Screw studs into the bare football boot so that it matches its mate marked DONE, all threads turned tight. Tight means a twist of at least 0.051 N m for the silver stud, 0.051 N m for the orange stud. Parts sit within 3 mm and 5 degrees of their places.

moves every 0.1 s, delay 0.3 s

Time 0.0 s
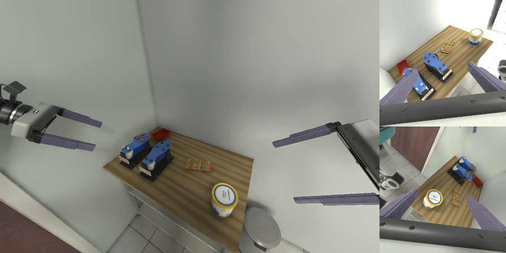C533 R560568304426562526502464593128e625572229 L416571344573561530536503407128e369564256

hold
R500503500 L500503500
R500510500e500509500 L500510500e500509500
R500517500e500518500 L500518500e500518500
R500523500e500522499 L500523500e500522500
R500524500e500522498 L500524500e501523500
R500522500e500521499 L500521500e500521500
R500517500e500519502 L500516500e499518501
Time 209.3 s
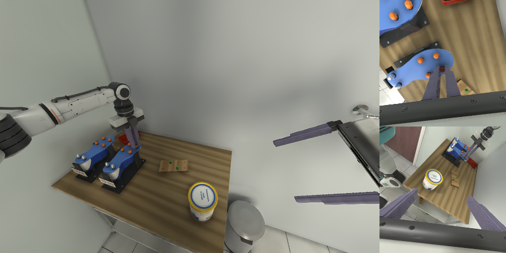C533 R560567304426562526502464593128e625572230 L434605367500600500566500575012e398540302

L500500500500545500500
L500500500500521500500
hold
hold
L500500500500499500510
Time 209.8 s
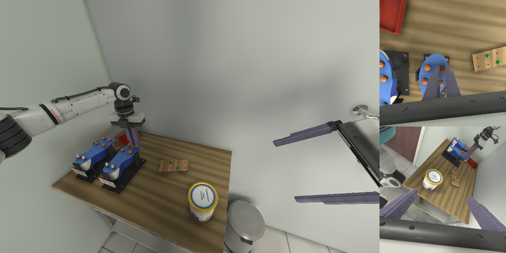C533 R560567304426562526502464593128e625572230 L434606368500600500599500490012e398540302

L500500500500500500508
hold
hold
L500500500500496500500
L500500500500480500500
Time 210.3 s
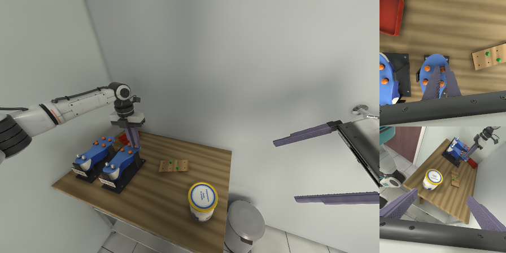C533 R560567304426562526502464593128e625572230 L434606368500600500599500488022e398540302

L500500500500463500500
L500500500500451500500e499498500
L500500500500445500500
L500500500500443500500
L500500500500442500500e500499501
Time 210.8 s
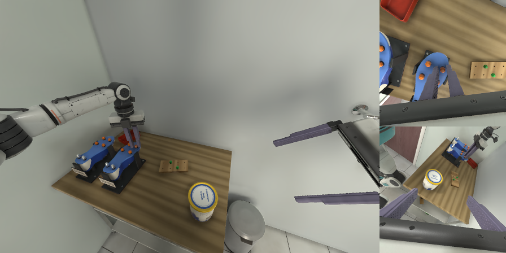C533 R560567304426562526502464593128e625572230 L434606367500600500596500528020e398541302

L500500500500442500500
L500500500500443500500
L500500500500443500500
L500500500500442500500e500499501
L500500500500442500500
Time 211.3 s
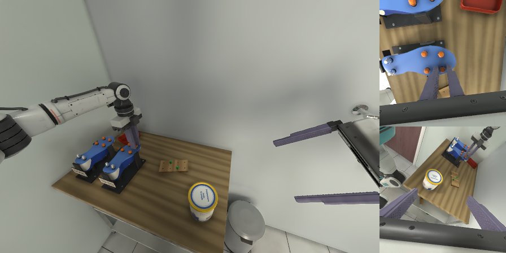C533 R560567304426562526502464593128e625572230 L434605368500600500518500598020e398540302

L500500500500442500500
L500500500500443500500e500498501
L500500500500443500500
L500500500500442500500
L500500500500442500500
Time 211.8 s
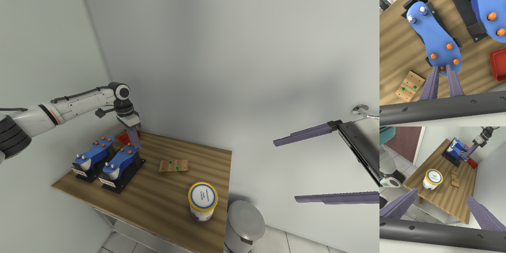C533 R560567304426562526502464593128e625572230 L434605368500600500420500560020e397541302

L500500500500443500500e500500500
L500500500500443500500
L500500500500442500500e500499500
L500501500500442499500
L500500500500442499500
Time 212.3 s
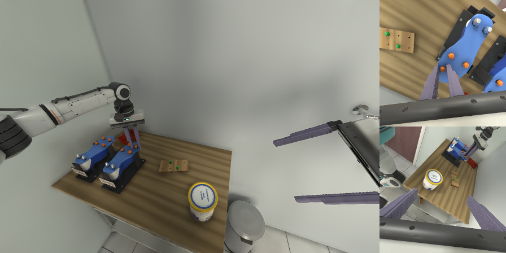C533 R560567304426562526502464593128e625572230 L434605368500600500410500456020e398541302

L500500500500442500500e499499499
L500500500500443500500
L501500500500447500500
L500500500500467500500
L500500500500489500500
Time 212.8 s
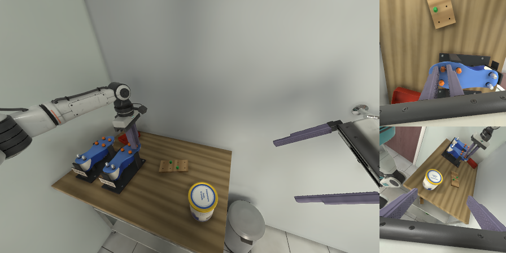C533 R560567304426562526502464593128e625572230 L434605368500600500501500400020e398541302

hold
hold
L500500500500500500489
hold
hold
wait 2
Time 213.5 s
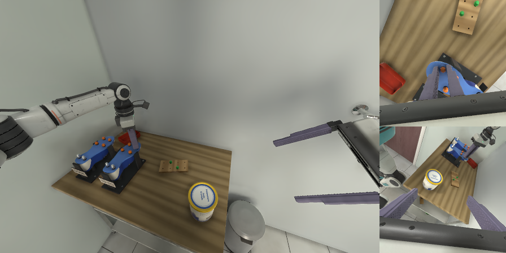C533 R560567304426562526502464593128e625572230 L434606368500600500540500408020e398541302

hold
L500500500500503500497
L500500500500520500497
L500500500500538500497e499496500
L500500500500549500497
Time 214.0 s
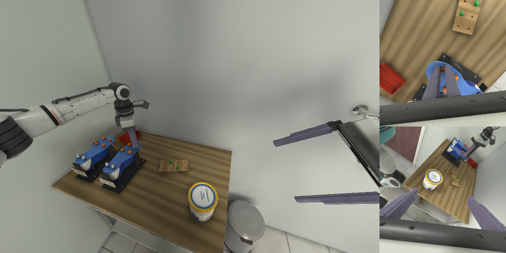C533 R560567304426562526502464593128e625572230 L434606368500600500539500408012e398541302

L500500500500555500505
L500500500500557500500
L500500500500557500500
L500500500500557500500e500497501
L500500500500558500500
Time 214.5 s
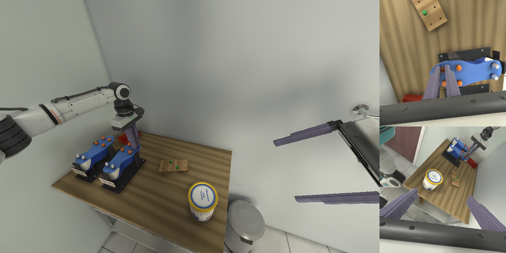C533 R560567304426562526502464593128e625572230 L434605368500600500459500409012e398541302

L500500500500558500500
L500500500500558500500
L500500500500558500500e500498501
L500500500500557500500
L500500500500557500500
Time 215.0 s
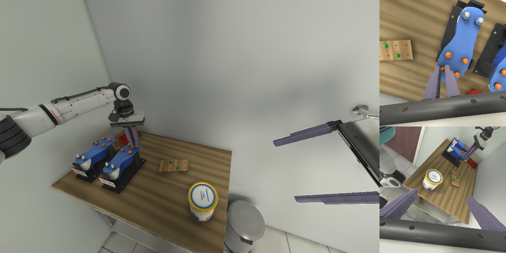C533 R560567304426562526502464593128e625572230 L434606367500600500400500496012e397541302

L501500500500558500500
L501500500500558500500e500499500
L500500500500558500500
L500500500500558500500
L500500500500557500500e500498501
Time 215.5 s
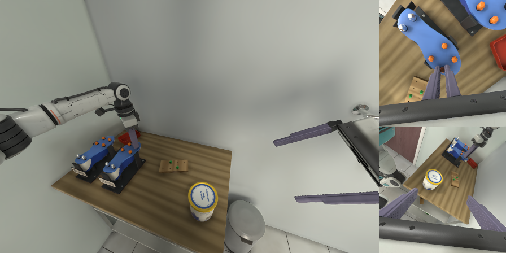C533 R560567304426562526502464593128e625572230 L434606367500600500452500588012e397541302

L500500500500557500500
L500500500500558500500
L500500500500558500500
L500500500500557500500e500498501
L500500500500557500500
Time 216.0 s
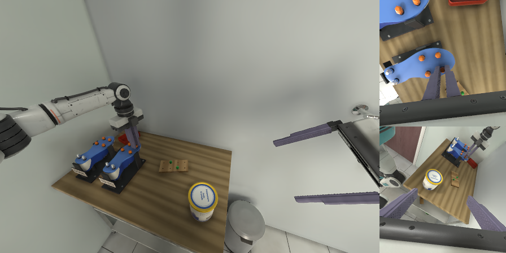C533 R560567304426562526502464593128e625572230 L434606368500600500557500582012e397540302

L500500500500554500500
L500500500500533500500
L500500500500511500500
hold
hold
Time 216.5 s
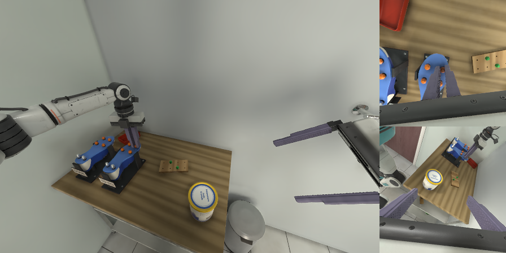C533 R560567304426562526502464593128e625572230 L434606368500600500600500493012e398541302

L500500500500500500510
L500500500500500500508
hold
hold
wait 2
L500500500500497500500
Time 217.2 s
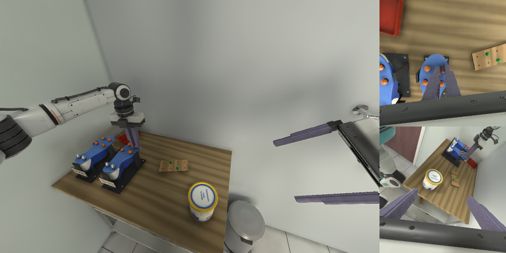C533 R560567304426562526502464593128e625572230 L434606368500600500599500489022e398541302

L500500500500481500500
L500500500500463500500e499497500
L500500499500451500500
L500499500500445500500
L500500500500444500500
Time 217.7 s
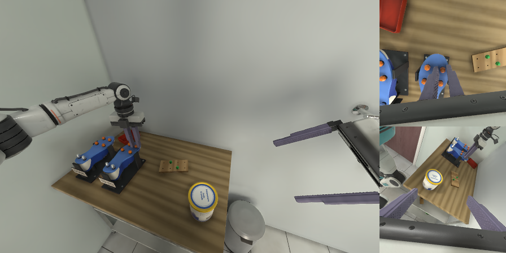C533 R560567304426562526502464593128e625572230 L434606368500600500600500501020e398541302

L500500500500444500500e500499501
L500500500500443500500
L500500500500443500500
L500500500500444500500
L500500500500447500500e500497501
